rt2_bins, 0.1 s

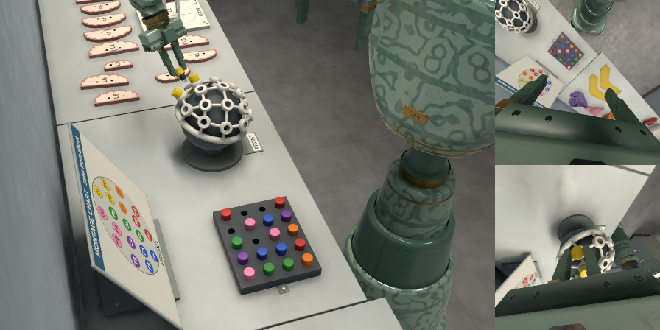R 274 -618 1008, -4 44 -90, -99 12 11, 23. L 405 -74 1413, 0 0 -100, 0 100 0, 110. Base. Camera 1180 427 1959, -55 -48 -69, -67 74 2

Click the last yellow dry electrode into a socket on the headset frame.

0 129 131 126 128 128 128 226 128 128 128 128 128 128 0 128 128 128
